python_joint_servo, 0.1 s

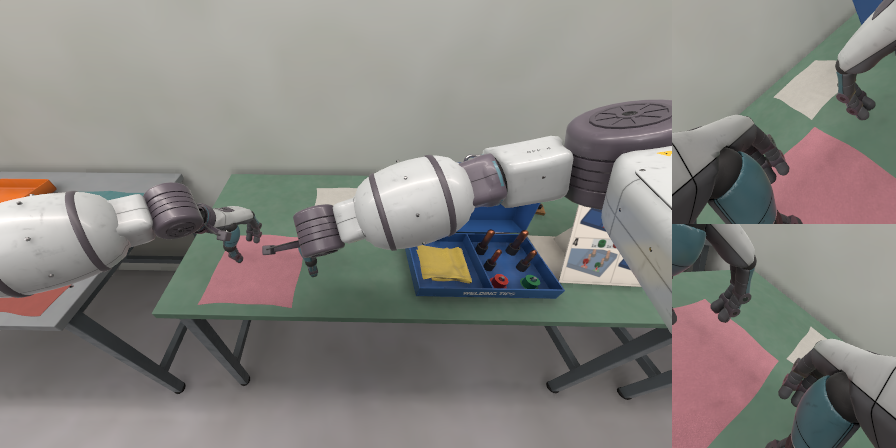R joints 114 25 -113 116 -139 71 -81, 633 65 90, -1 -1 -100, 99 13 -1, 55, tips 21 20 153, 30 95 154, 6 96 154. L joints 91 66 -84 119 50 -53 45, 664 251 108, 0 0 -100, -95 31 0, 54, tips 21 -21 153, 30 -95 155, 5 -95 154. Torso joints 479. Base. Head 0 44. Camera 199 0 645, 72 0 -69, 0 -100 0
right.servo_j([1.984, 0.431, -1.971, 2.023, -2.418, 1.246, -1.419])
right.gripper.move(0.055)
right.move_thumb(0.021, 0.020, 0.153)
right.move_index(0.030, 0.095, 0.154)
right.move_middle(0.006, 0.096, 0.154)
left.servo_j([1.590, 1.154, -1.469, 2.070, 0.868, -0.923, 0.792])
left.gripper.move(0.054)
left.move_thumb(0.021, -0.021, 0.153)
left.move_index(0.030, -0.095, 0.155)
left.move_middle(0.005, -0.095, 0.154)
torso.move(0.479)
base.move(0.000, 0.000, 0.000)
head.move(0.000, 0.767)

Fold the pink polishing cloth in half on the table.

right.servo_j([1.948, 0.351, -1.960, 1.943, -2.432, 1.255, -1.390])
right.gripper.move(0.056)
right.move_thumb(0.022, 0.020, 0.153)
right.move_index(0.030, 0.096, 0.154)
left.servo_j([1.558, 1.190, -1.478, 2.038, 0.815, -0.887, 0.832])
left.move_index(0.030, -0.096, 0.155)
head.move(-0.001, 0.767)
